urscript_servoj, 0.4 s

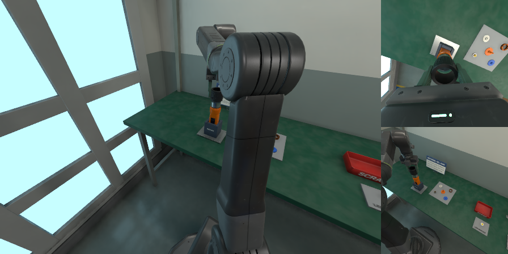R joints -40 25 55 0 100 -168, 488 275 235, 0 0 -100, 48 -88 0, 56. Torso joints 256. Base. Camera -96 48 512, 67 43 -60, 54 -84 0
servoj([-0.6989, 0.4435, 0.9561, -0.0019, 1.7399, -2.9390])
rq_move(125)
set_torso([0.256])
set_base([0.000, 0.000, 0.0000])

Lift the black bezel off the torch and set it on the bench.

servoj([-0.6985, 0.4451, 0.9324, -0.0015, 1.7626, -2.9381])
rq_move(152)
set_base([0.000, 0.000, 0.0001])
